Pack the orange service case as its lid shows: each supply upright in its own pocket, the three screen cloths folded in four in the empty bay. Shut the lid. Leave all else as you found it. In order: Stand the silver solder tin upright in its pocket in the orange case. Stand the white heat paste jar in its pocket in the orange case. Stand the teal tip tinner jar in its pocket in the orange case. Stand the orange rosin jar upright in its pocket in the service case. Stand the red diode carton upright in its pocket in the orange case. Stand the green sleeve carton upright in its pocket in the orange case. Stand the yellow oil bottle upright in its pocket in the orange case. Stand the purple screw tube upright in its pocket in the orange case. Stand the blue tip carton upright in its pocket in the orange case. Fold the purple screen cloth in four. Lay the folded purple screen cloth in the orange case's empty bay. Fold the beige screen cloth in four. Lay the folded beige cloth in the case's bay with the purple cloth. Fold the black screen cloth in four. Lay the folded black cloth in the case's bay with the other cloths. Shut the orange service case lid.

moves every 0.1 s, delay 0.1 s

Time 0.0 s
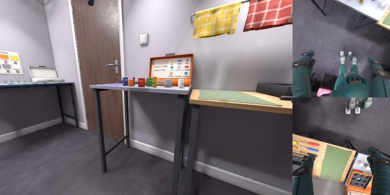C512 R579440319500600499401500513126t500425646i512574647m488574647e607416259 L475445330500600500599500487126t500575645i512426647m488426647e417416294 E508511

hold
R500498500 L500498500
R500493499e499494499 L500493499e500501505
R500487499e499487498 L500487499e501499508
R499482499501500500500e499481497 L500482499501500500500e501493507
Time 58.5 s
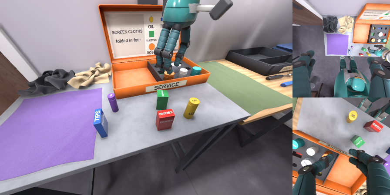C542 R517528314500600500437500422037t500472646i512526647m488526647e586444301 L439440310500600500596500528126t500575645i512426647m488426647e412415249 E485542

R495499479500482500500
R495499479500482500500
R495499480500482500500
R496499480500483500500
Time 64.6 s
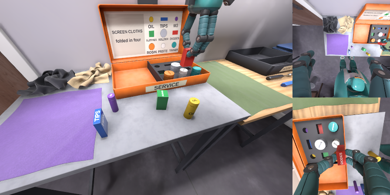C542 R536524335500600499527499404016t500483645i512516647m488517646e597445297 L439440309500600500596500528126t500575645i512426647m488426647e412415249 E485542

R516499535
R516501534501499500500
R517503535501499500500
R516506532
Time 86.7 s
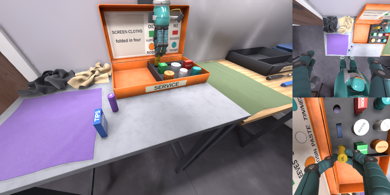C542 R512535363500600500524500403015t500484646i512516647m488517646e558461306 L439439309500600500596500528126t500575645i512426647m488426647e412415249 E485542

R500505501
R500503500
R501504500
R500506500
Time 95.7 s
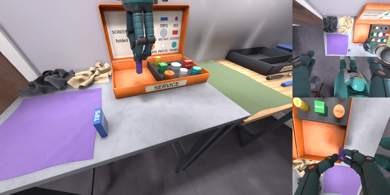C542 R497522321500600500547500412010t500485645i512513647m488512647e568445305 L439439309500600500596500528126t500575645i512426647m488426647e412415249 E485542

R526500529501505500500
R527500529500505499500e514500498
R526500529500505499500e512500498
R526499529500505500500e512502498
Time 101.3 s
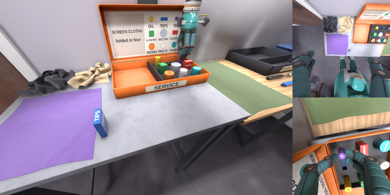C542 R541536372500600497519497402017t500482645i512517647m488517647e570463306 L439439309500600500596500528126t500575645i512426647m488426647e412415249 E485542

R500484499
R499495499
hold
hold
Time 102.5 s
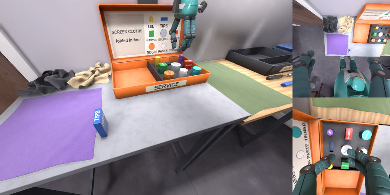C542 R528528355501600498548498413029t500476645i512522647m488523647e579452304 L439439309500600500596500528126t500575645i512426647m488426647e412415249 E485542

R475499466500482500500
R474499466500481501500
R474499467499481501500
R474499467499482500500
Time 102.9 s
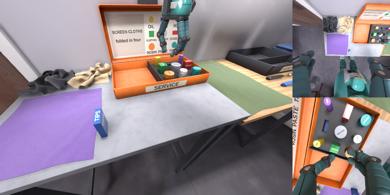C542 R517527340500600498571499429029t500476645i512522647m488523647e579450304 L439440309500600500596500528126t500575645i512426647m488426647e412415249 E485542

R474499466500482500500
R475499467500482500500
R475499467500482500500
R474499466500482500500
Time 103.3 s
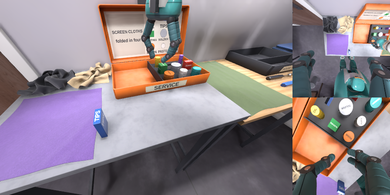C542 R507527325501600499587499451029t500476645i512522647m488523647e575449305 L439440309500600500596500528126t500575645i512426647m488426647e412415249 E485542

R474499466500482501500
R474500466500482501500
R474499467500482500500
R474499467500482500500e476496501
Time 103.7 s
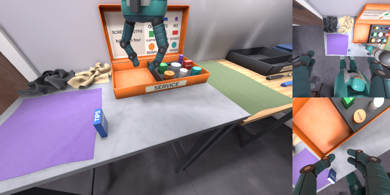C542 R496526310501600500597499477029t500476645i512522647m488523647e567448305 L439440309500600500596500528126t500575645i512426647m488426647e412415249 E485542

R475499467500482500500
R475499466500481500500
R475499466500482500500
R474500466500482501500
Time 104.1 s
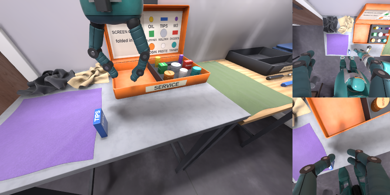C542 R485526295501600500600499504029t500476645i512522647m488523647e556447305 L439439309500600500596500528126t500575645i512426647m488426647e412415249 E485542

R475500468500482501500
R477504471500484500500
R481509475500486500500
R489515485500492500500
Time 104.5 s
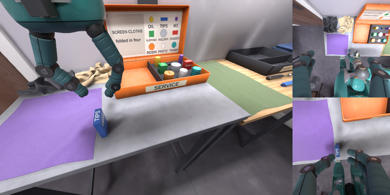C542 R475528283500600500596500528029t500476645i512522647m488523647e544449303 L438440309500600500596500528126t500575645i512426647m488426647e412415249 E485542

R496519494
R499513499
R500504501
hold
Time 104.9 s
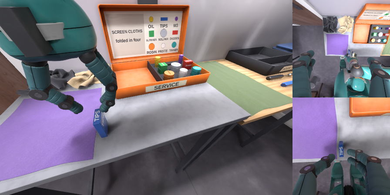C542 R474533281500600500595500530029t500476645i512522647m488523647e542452303 L439439309500600500596500528126t500575645i512426647m488426647e412415249 E485542

hold
R500512501
R500522502
R500525501
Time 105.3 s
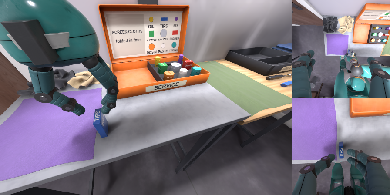C542 R474538282500600500595500530029t500476645i512522647m488523647e541455303 L439440309500600500596500528126t500575645i512426647m488426647e412415249 E485542

R499520501
R500513500
hold
hold
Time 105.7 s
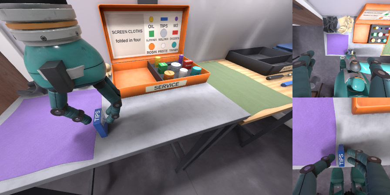C542 R474543282500600500595500530029t500476645i512522647m488523647e540459303 L439439309500600500596500528126t500575645i512426647m488426647e412415249 E485542

hold
Rt500504500i500496500m500495500
Rt500505500i500495500m500494500
Rt500505500i500495500m500494500
Rt500505500i500495500m500494500
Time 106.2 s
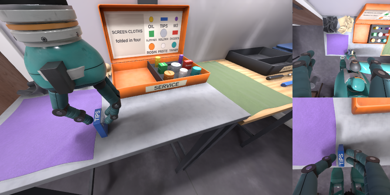C542 R474543282500600500595500530020t500481645i512518647m488518647e540459303 L439440309500600500596500528126t500575645i512426647m488426647e412415249 E485542

Rt500505500i500495500m500494500
Rt500505500i500495500m500494500
Rt500505500i500495500m500494500
Rt500501500i500499500m500498499
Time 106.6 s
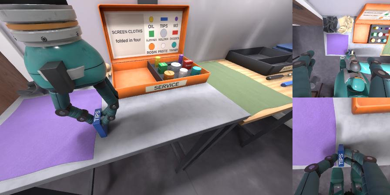C542 R474543282500600500595500530011t500485646i512514647m488513648e540459303 L439439309500600500596500528126t500575645i512426647m488426647e412415249 E485542

Rt500504498i500497499m500496498
Rt500507497i500495498m500494497
Rt500509496i500493497m500493497
hold
Rt500509496m500493497
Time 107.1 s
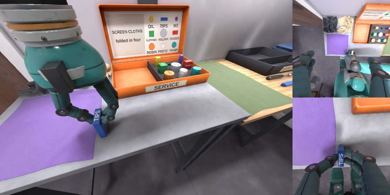C542 R474543282500600500595500530010t500486645i512513647m488512647e540459303 L439440309500600500596500528126t500575645i512426647m488426647e412415249 E485542

Rt500509497
hold
R500498500
R500492500
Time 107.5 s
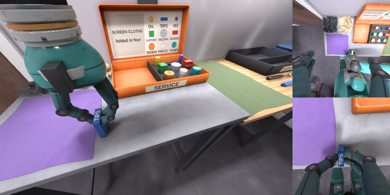C542 R474543282500600500595500530009t500486645i512513647m488512647e540459303 L439440309500600500596500528126t500575645i512426647m488426647e412415249 E485542

R500483500e502487500
R500473500e503480500
R500465500e505478499
R501462503e508478499
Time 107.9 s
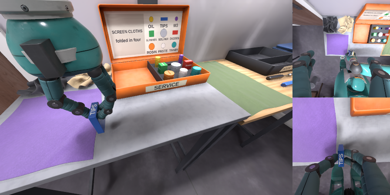C542 R474534282500600500595500530009t500486645i512513647m488512647e542451303 L439439309500600500596500528126t500575645i512426647m488426647e412415249 E485542

R504466507500502500500e511479499
R511479516499508500500
R516489525499514500500
R519497530500517500500
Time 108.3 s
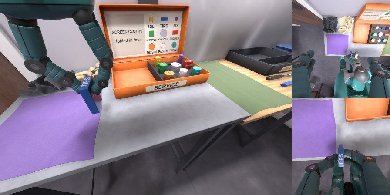C542 R477522287500600500597500523009t500486645i512513647m488512647e549445304 L438440309500600500596500528126t500575645i512426647m488426647e412415249 E485542

R521499532500518500500
R521500533500518500500
R521500533500518500500
R521500532500517500500
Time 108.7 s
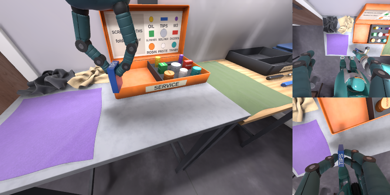C542 R486522301500600500600500496009t500486645i512513647m488512647e559446305 L439439309500600500596500528126t500575645i512426647m488426647e412415249 E485542

R521500532500517500500
R521500533500518499500
R520500532500518499500
R520500533501517500500
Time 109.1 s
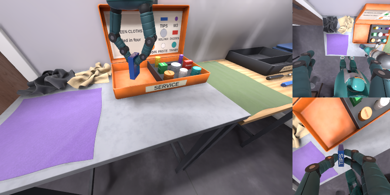C542 R495522315500600499595499470009t500486645i512513647m488512647e567446305 L439439309500600500596500528126t500575645i512426647m488426647e412415249 E485542

R521500533501517500500
R521500532500517500500
R521500532500518500500
R521500532500517500500
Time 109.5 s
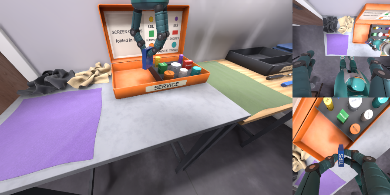C542 R503522329500600500584500446009t500486645i512513647m488512647e572447305 L439439309500600500596500528126t500575645i512426647m488426647e412415249 E485542

R521500533501517500500e506500499
R520500533501517500500e503500500
R520499532500518500500e501502500
R521500532500518500500
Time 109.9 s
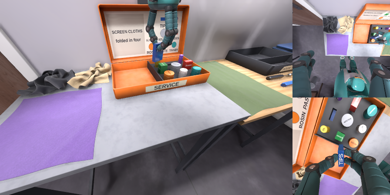C542 R512522343500600500567500426009t500486645i512513647m488512647e574448305 L439440309500600500596500528126t500575645i512426647m488426647e412415249 E485542

R521499533501517500500
R520501532500517500500
R520501532500517500500
R519504529501516500500
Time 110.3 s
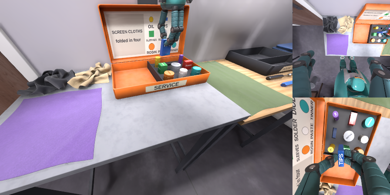C542 R521522358500600500546500411009t500486645i512513647m488512647e572451305 L439440309500600500596500528126t500575645i512426647m488426647e412415249 E485542

R515508524501514500500
R510514515500509500500
R504519507
R501521502
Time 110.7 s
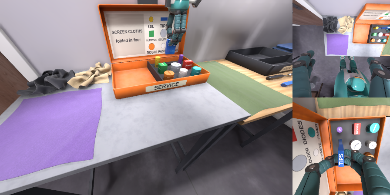C542 R526526366500600500530500405009t500486645i512513647m488512647e568456306 L439439309500600500596500528126t500575645i512426647m488426647e412415249 E485542

R500521500
R500518500
R500513500
R500506500
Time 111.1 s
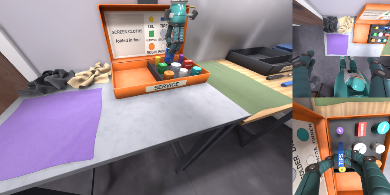C542 R527535367500600500530500405009t500486645i512513647m488512647e568460306 L439439309500600500596500528126t500575645i512426647m488426647e412415249 E485542

hold
R499500500
hold
R500501500
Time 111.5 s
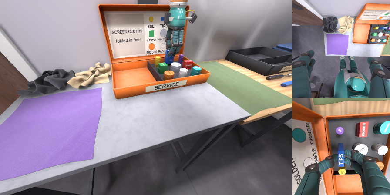C542 R526536367500600500530500405009t500486645i512513647m488512647e567461306 L439439309500600500596500528126t500575645i512426647m488426647e412415249 E485542

R501503500500498499500
R501505500500497498500
R500504500
R500503500500499500500
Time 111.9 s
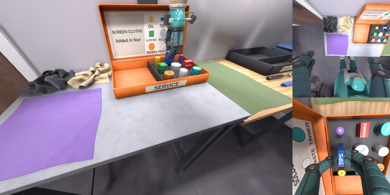C542 R527537367502600500533499405009t500486645i512513647m488512647e566462307 L439440309500600500596500528126t500575645i512426647m488426647e412415249 E485542

R501505500
R501507500
R500507500
R499509500t500509496i500493497m500494498
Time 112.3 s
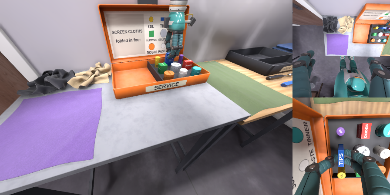C542 R527539367501600500533500406009t500486645i512513647m488512646e566463306 L439439309500600500596500528126t500575645i512426647m488426647e412415249 E485542

R498511500
R498509500
R498505499
hold
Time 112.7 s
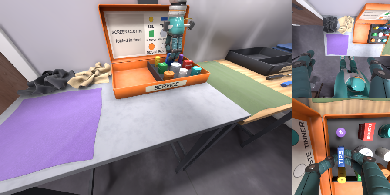C542 R527542367502600500533500406009t500486645i512513646m488513646e566464307 L439440309500600500596500528126t500575645i512426647m488426647e412415249 E485542

hold
R498503499
E502500
E518501
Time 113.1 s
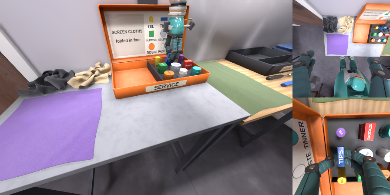C542 R527542367502600500533500406009t500486645i512513646m488513646e566464307 L439440309500600500596500528126t500575645i512426647m488426647e412415249 E485542

E547504
E582508
E609510
E622511
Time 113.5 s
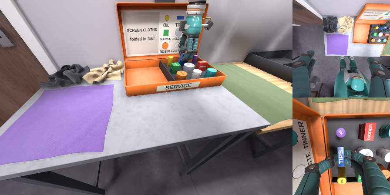C542 R545542362502600500521500402009t500486645i512513646m488513646e576465298 L450440316500600500599500516126t500575645i512426647m488426647e416416259 E497543

E616511
E593509
E558506
hold
